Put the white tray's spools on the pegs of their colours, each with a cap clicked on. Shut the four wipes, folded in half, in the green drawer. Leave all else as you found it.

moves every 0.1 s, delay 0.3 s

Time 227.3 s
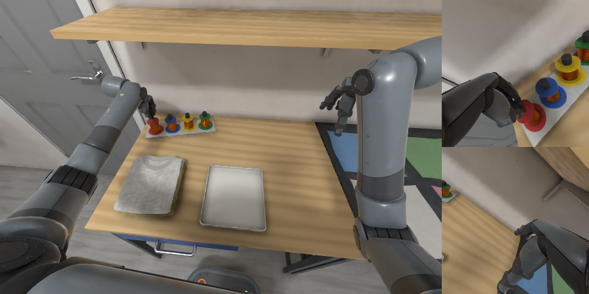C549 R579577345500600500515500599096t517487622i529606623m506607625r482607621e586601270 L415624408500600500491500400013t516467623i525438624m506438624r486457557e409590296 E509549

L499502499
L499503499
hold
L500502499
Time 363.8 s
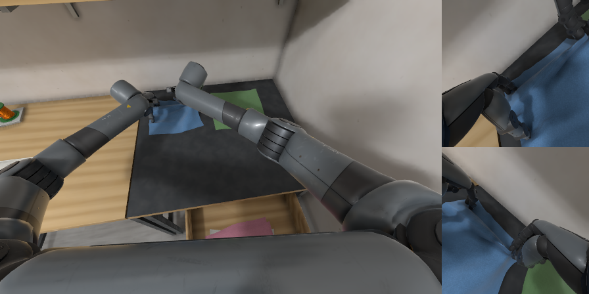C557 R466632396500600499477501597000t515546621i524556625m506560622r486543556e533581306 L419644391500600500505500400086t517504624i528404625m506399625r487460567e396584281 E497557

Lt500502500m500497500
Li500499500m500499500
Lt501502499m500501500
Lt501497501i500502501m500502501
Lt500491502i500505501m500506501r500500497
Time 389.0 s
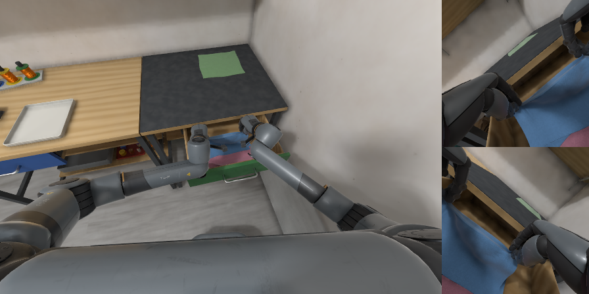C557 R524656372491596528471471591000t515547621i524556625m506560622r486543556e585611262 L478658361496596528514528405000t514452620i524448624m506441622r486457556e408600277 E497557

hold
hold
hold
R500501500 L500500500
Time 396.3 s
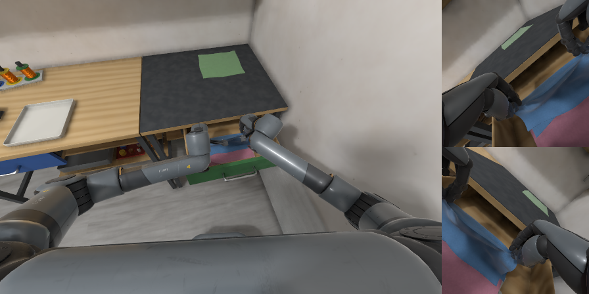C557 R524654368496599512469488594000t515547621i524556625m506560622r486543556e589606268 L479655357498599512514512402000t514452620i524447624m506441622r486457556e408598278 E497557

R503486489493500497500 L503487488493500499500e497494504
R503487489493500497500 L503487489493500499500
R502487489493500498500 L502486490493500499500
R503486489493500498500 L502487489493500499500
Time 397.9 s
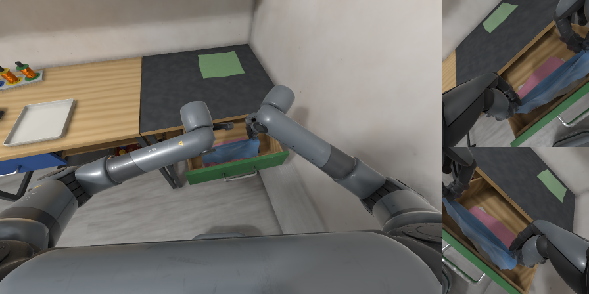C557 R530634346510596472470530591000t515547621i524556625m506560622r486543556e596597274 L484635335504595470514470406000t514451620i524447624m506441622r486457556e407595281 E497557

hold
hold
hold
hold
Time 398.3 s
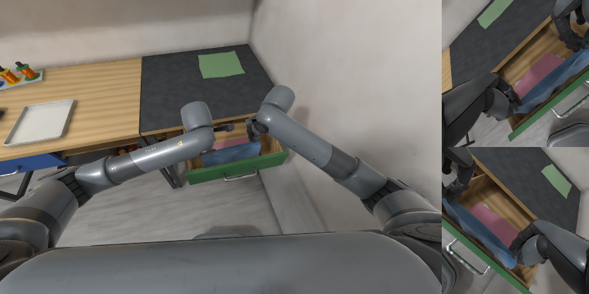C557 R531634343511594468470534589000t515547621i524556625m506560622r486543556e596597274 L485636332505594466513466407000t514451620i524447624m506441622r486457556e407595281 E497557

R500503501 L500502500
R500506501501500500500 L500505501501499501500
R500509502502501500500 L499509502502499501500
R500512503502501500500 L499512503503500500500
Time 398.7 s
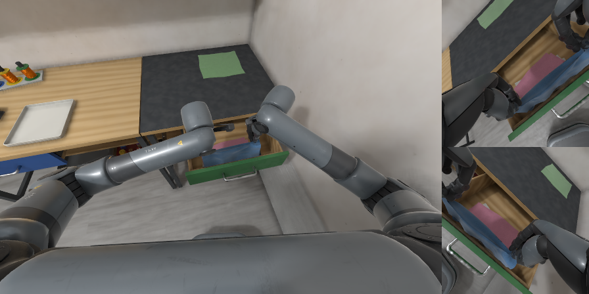C557 R531634343511594468470534589000t515547621i524556625m506560622r486543556e596597274 L485636332505594466513466407000t514451620i524447624m506441622r486457556e407595281 E497557

R499513504503500501500 L498512504504500500500
R499512505505500502500 L498512505505500501500
R499511506505500502500 L498511506505500501500
R499511507505500501500 L498510507505500501500
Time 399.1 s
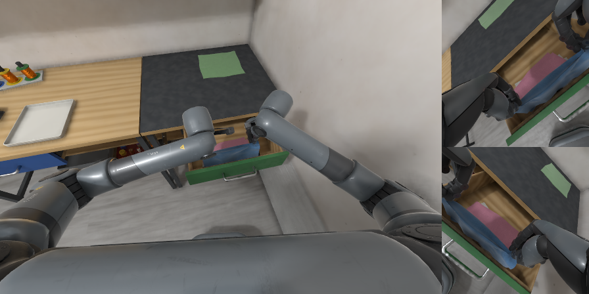C557 R530639345510595470471532590000t515547621i524556625m506560622r486543556e596598273 L485640333504595469514469406000t514451620i524447624m506441622r486457556e407596280 E497557

R498511508505500501500 L498510508505500501500
R498510508506500502500 L498510508506500501500
R498509508507500502500 L498510508507500501500
R498509508507500502500 L497509508507499501500
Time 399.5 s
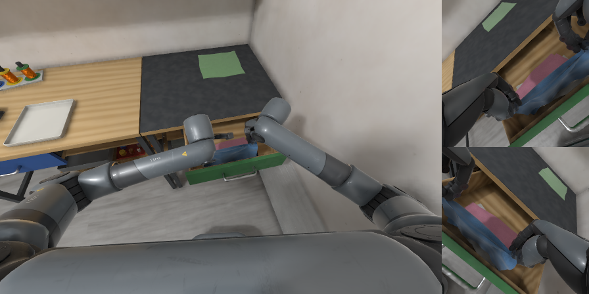C557 R530644348508597477470524592000t515547621i524556625m506560622r486543556e596600271 L484645336503597476514476404000t514451620i524447624m506441622r486457556e407597279 E497557

R498509509507500502500 L497508509507500500500
R499509510506500502500 L497509509507500501500
R498509510506500502500 L497509509506500501500
R498509509506500502500 L498508510506500501500
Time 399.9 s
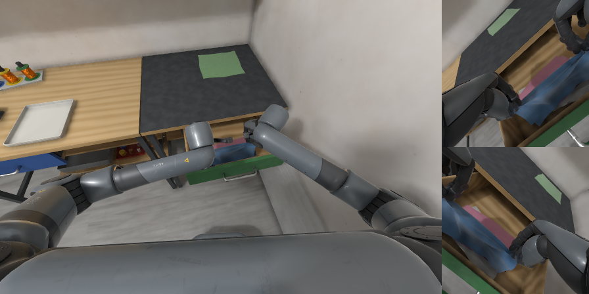C557 R529648352505599486469515594000t515547621i524556625m506560622r486543556e595601269 L483649340501599486515486402000t514451620i524447624m506441622r486457556e407597278 E497557

R498509509506500502500 L498508510506500501500
R498508510506500502500 L497508510507500501500
R498507510506500502500 L497507510507500500500
R498507510506500502500 L497507510506500500500
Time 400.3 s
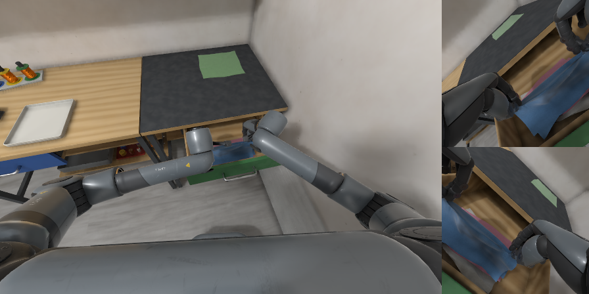C557 R528651356502600494469507595000t515547621i524556625m506560622r486543556e594603267 L482652344500600493515494401000t514451620i524447624m506441622r486457556e407598277 E497557

R498507511506500502500 L497507510506500501500
R498507511506500502500 L497507510506500501500e501500502
R498507511506500502500 L497507511506500501500e501499502
R497507510506500502500 L497507511505500501500
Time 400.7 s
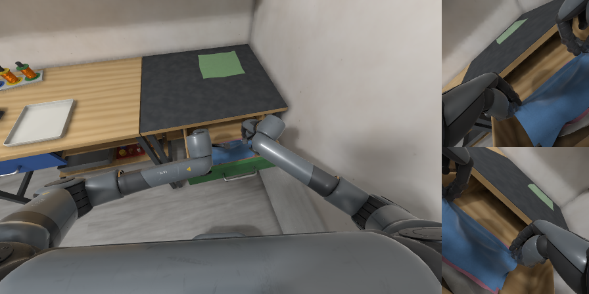C557 R527655361499600503469497595000t515547621i524556625m506560622r486543556e592605266 L481656350499600504514504401000t514451620i524448624m506441622r486457556e407599277 E497557

R498507509505500501500 L497506510505500500500
R498506508504500501500 L497505509505500500500
R499504507504500501500 L498504506504500501500
R500503505503500501500 L499503505503500501500
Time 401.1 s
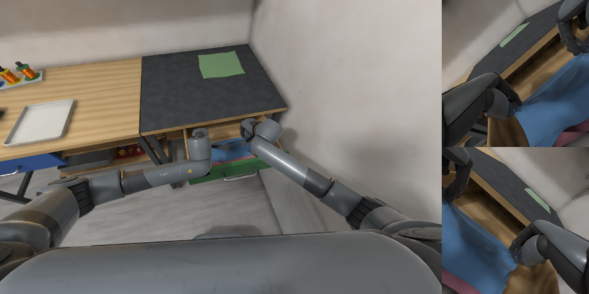C557 R525658366496599511469488594000t515547621i524556625m506560622r486543556e589607265 L480659354498599512514512402000t514451620i524448624m506441622r486457556e408599277 E497557

R500502502
hold
hold
hold
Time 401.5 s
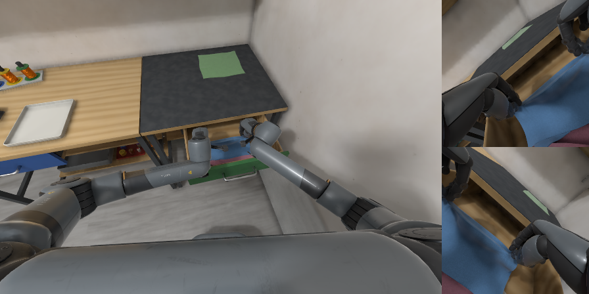C557 R525660369495599516469483594000t515547621i524556625m506560622r486543556e587608265 L479661357497598517514517402000t514451620i524448624m506441622r486457556e409600277 E497557

R500500501501500500500 L499501501
R499502502 L499503502501499500500
R499503503501501501500 L499503503
R499503504502500501500 L499503503502500500500
R499503504502500501500 L499503504
R499503504 L499504504502500500500
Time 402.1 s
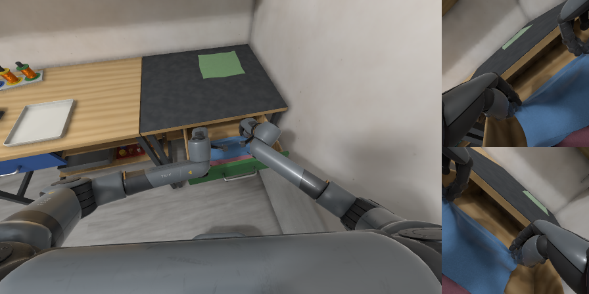C557 R524660369495598517469483594000t515547621i524556625m506560622r486543556e587609265 L479661358497598518514518403000t514451620i524448624m506441622r486457556e409600277 E497557

R499503504502500501500 L499503505
R499503504 L498504504502500500500
R499503504502500500500 L499503504
R499503504503500500500 L499504504502500500500
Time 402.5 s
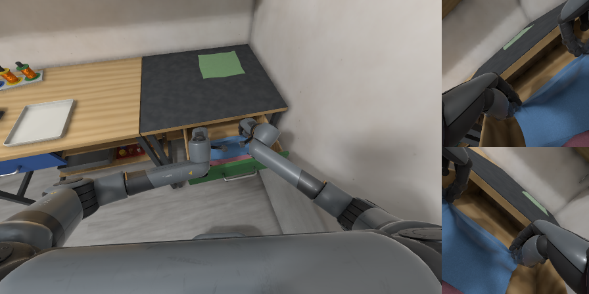C557 R524662371494598519470480593000t515547621i524556625m506560622r486543556e585609265 L478663360497598520515520403000t514451620i524448624m506441622r486457556e410600277 E497557

R499504504502500501500 L499503504502500500500
R498504504501500501500 L499504504
R499503504 L499504504501500500500
R499503504501500500500 L499504504
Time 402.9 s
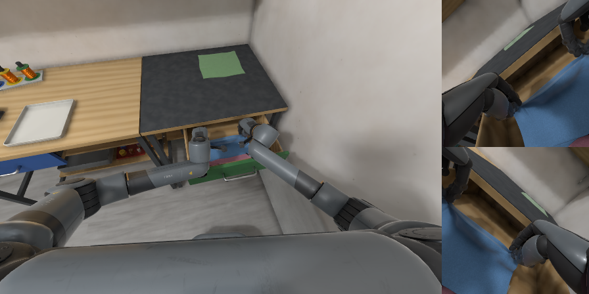C557 R523663373493597522470477592000t515547621i524556625m506560622r486543556e583610265 L478664362497597522515523404000t514451620i524448624m506441622r486457556e411601277 E497557

R499503504 L499503504
R499504504 L499503504
R499503504 L499503504
R499503504 L499503503
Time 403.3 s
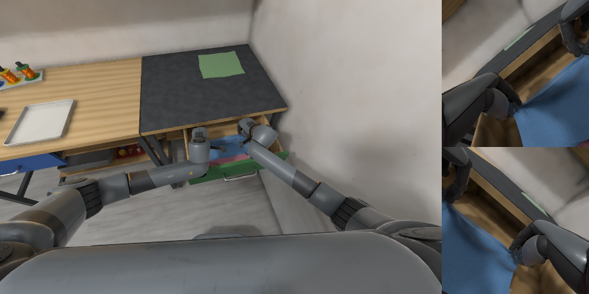C557 R523664374492597523470476592000t515547621i524556625m506560622r486543556e582611266 L477666363497597524515524404000t514451620i524448624m506441622r486457556e412601277 E497557

R499502502 L499502503
hold
L500500500
R501500500
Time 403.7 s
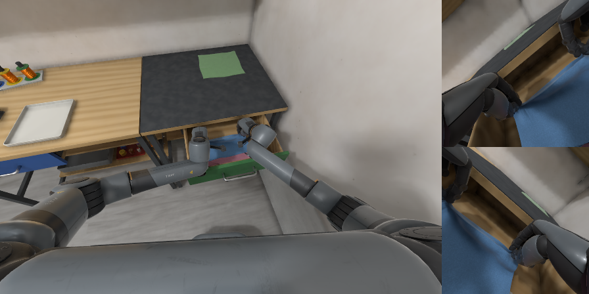C557 R522666376492597523470476592000t515547621i524556625m506560622r486543556e580611267 L477668365497597524515524404000t514451620i524448624m506441622r486457556e413601278 E497557

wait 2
Lt506479490
Rt505516492i499487495m500495498r500499502 Lt505486493i499509496m500505498r500500502
Rt503499499i500499498m500500501r500499505 Lt504503500i500498499m500499500r500501505
R500500500t502484502i501508499m500505502r500497507 Lt501518503i501490501m500495502r500503507
Rt502481503i501511500m500506503r500499506 Lt501521503i501486501m500494502r500502507
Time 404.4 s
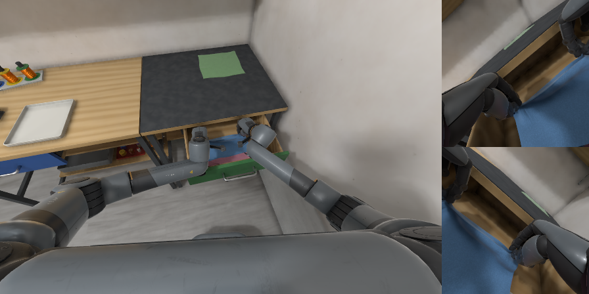C557 R522666377492597523470475592000t515547621i524556625m506560622r486543556e580611268 L477668365497597524515524404000t514451620i524447624m506440622r486457556e413601278 E497557

Rt502480503i501511501r500499505 Lt502520503r500501506
Rt501491501i500505500r500500504 Lt502509501
Rt500498500i500501500m500501500
Ri500499500
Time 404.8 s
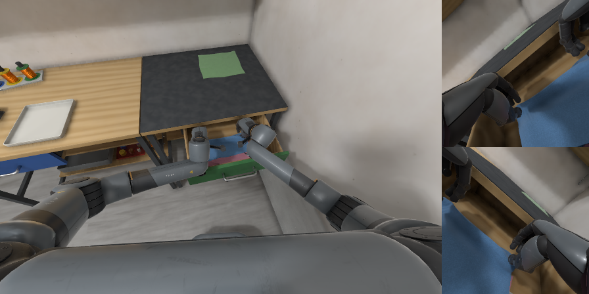C557 R522666377493597523470475592016t517532623i525564624m506565625r487541563e580611268 L477668365497597524515524404015t515467623i525437624m506435624r487460564e413601278 E497557

hold
Li500501500
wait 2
R500498499 L501497499
R500495498 L501495498
R501492497e508497500 L501492497e495496502
R501489496 L501490496500501500500
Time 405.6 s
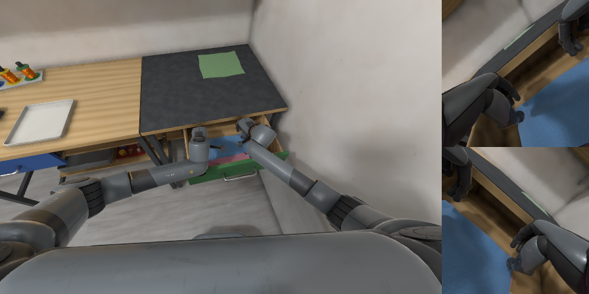C557 R522666377492597523470475592023t517527624i525566625m506567625r487541567e580611268 L477668365497597524515524404022t517473623i525434624m506434624r487460566e413601278 E497557

R501489495499500500500 L501488496
R501489495 L501488495499500500500i500499500
R501488496498500500500 L501488495497500500500
R501488496497500499500t500499500i500501500 L501489495497500500500m500499500
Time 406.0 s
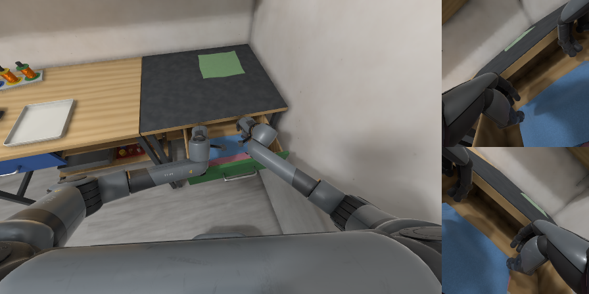C557 R523663375493597523470475592023t517527624i525566625m506567625r487541567e582610267 L477665364497597524514524404022t517473623i525434624m506434624r487460566e411600278 E497557

R501488496497500499500 L501489496497500500500
R501488496497500499500m500501500 L501489496497500499500t500501500i500499500
R501488496497500499500 L501488496497500499500
R501488496496500499500t500499500i500501500m500502500 L501488495496500500500t500502500i500499500m500499500
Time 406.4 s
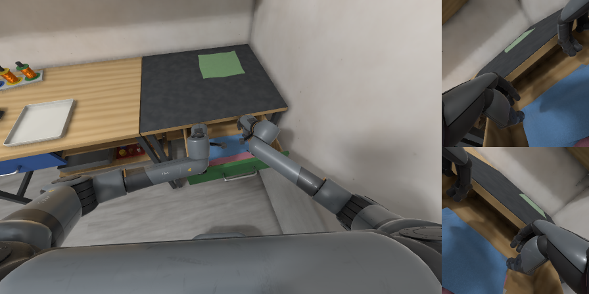C557 R523658374493598521470478593023t517527624i525566625m506567625r487541567e585609267 L478660362497598521514522403023t517473623i525433624m506434624r487460566e409599278 E497557

R501488496496500499500 L501488495496500500500i500499500
R501488496496500499500t500498500i500502500 L501489496496500500500i500498500m500498500e496493505
R500489496496500498500 L501488496496500499500t500501500
R500489496496500498500m500501500 L501488496496500499500t500501500m500498500
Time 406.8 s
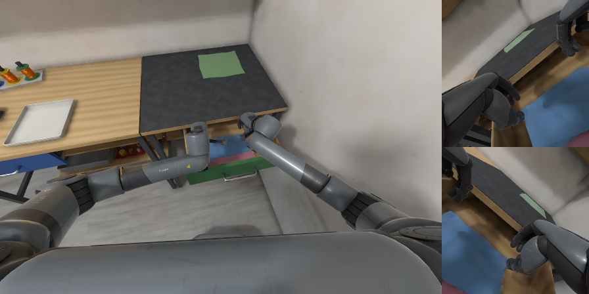C557 R524653371494599516470483594025t517526624i525567625m506568625r487541567e588606269 L478655360498599517514517402025t517474623i525433624m506433624r487460566e408598279 E497557

R501489496497500499500t500499500i500501500 L501490496496500500500
R501490496497500499500 L501491496497500500500t500501500i500499500
R501492497497500499500 L501492497497500500500
R500494498 L500494499
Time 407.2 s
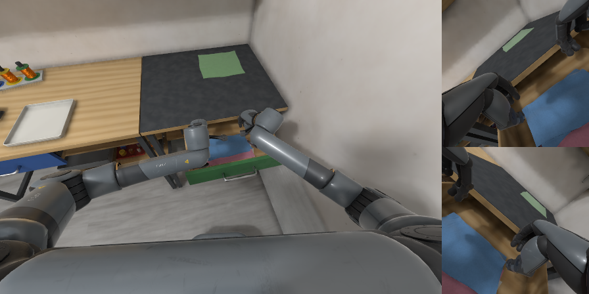C557 R524649369497599510469489595028t517524624i526569625m506569625r487541567e590604271 L479650358499599511514511402028t517475623i526431624m506431624r487460566e406595280 E497557

L500497500
hold
hold
R501491503499500500500t500498500i500502500m500502500 L501491502499500500500t500502500i500499500m500498500
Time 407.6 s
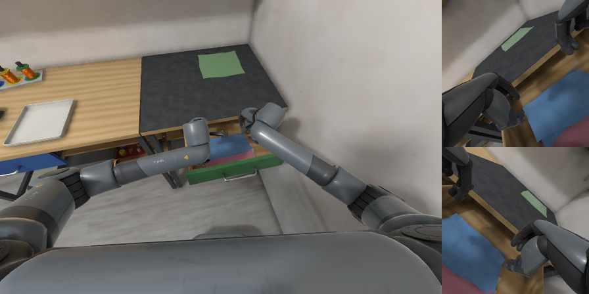C557 R524645368498600507469493595029t517524624i526570625m506569625r487541567e591603272 L479646357499600507514507401029t517476623i526430625m506430624r487460566e406595281 E497557

R502481506498500500500 L501481505t500504500i500497500m500497500
R503470512498501499500t500495500i500504500m500505500 L502471510498501499500t500505500i500496500m500496500
R506467517498501499500t500498500i500502500m500502500 L503468517497501500500t500503500e504486517
R510476526498501499500t500496500i500504500m500504500 L508477528497502500500t500503500i500497500m500497500e513485522
